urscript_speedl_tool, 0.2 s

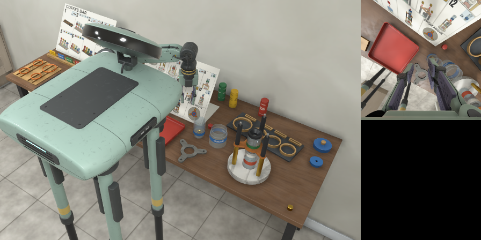R 52 1050 1337, 1 100 -1, 100 -1 2, 34. Base. Camera 1253, 1 66 75, 100 -2 0

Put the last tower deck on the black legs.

speedl(in_tool([0.000, 0.000, 0.000, 0.00, 0.00, 0.00]), a=5)
rq_move(182)
set_base([0.037, 0.076, 0.00])
